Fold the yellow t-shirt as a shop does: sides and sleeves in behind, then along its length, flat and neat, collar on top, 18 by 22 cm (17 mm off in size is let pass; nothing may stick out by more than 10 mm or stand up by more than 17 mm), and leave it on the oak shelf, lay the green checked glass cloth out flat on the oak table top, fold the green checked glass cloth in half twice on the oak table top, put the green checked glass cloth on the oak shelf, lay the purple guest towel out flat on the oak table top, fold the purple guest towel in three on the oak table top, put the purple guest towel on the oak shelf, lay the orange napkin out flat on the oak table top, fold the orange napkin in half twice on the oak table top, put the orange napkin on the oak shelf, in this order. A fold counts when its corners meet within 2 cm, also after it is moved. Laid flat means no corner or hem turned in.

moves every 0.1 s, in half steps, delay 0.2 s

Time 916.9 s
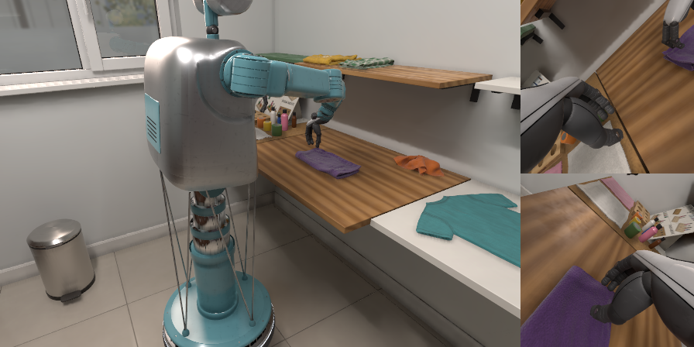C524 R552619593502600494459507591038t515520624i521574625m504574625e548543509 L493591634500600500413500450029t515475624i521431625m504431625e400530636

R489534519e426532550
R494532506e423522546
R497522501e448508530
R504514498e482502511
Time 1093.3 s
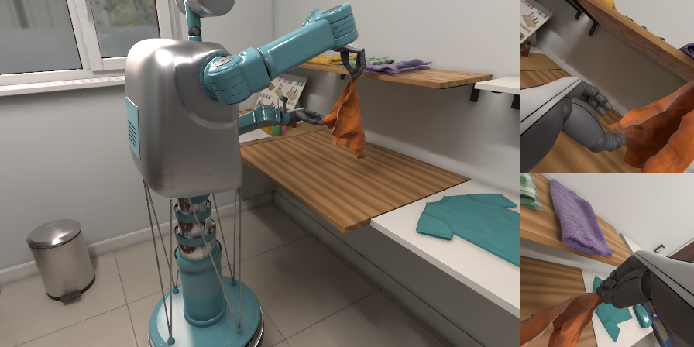C524 R578541545521598496596479483000t514546624i522550626m504547624e546501478 L554586562593526473472500404044t515483624i521423625m504423625e440599580

L501500498
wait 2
Lt500497500i500503500m500502500
Lt500495500i500505500m500504500
hold
Lt500496500i500505500m500504500
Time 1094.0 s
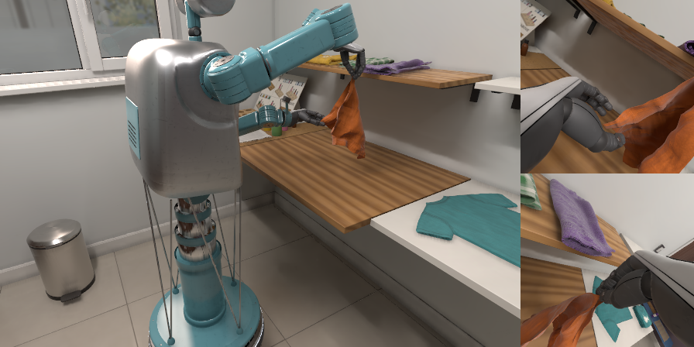C524 R578541545521598496596479483000t514546624i522550626m504547624e546501478 L556586562593526473472500404044t515482624i521424625m504423625e442598578

Lt500497500i500505500m500504500
Lt500497500i500505500m500504500
Lt500497500i500505500m500504500
Lt500497500i500505500m500504500
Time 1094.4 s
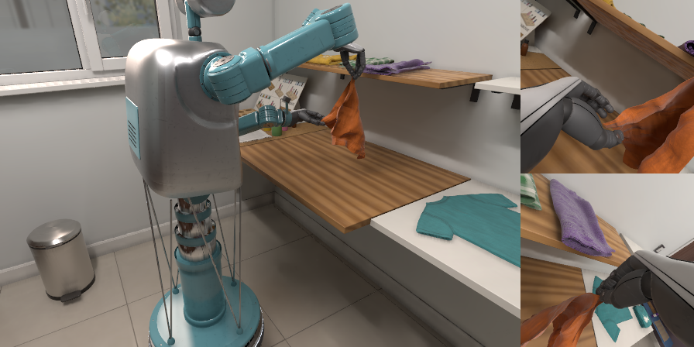C524 R578541545521598496596479483000t514546624i522550626m504547624e546501478 L556586562593526473472500404033t515477624i521430625m504429625e442598578

Lt500497500i500505500m500504500
Lt500497500i500505500m500504500
Lt500496500i500505500m500504500
Lt500496500i500505500m500504500
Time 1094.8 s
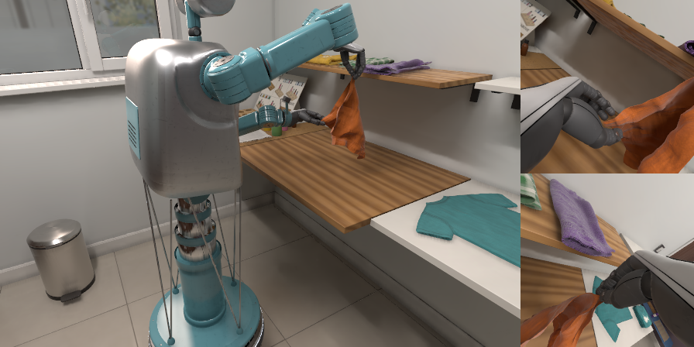C524 R578541545521598496596479483000t514546624i522550626m504547624e546501478 L556586562593526473472500404024t515474624i521436625m504434625e442598578

Lt500496500i500505500m500504500
Lt500496500i500505500m500504500
Lt500496500i500505500m500504500
Lt500496500i500506500m500504500
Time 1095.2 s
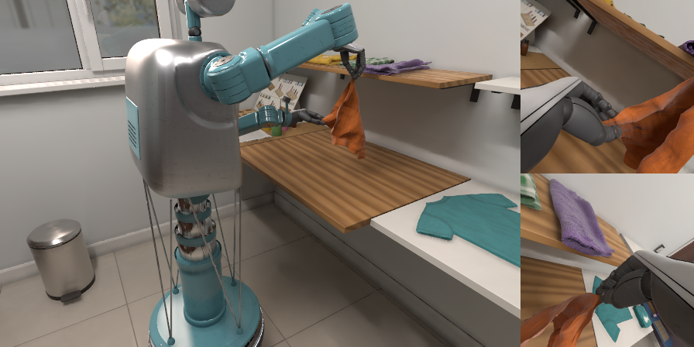C524 R578541545521598496596479483000t514546624i522550626m504547624e546501478 L556586562593526473472500404014t516470624i521442626m504438625e442598578

Lt500496500m500504500
Lt499496500m500504500
Lt499496500i500502499m500504500
Lt500496500i500504499m500504500
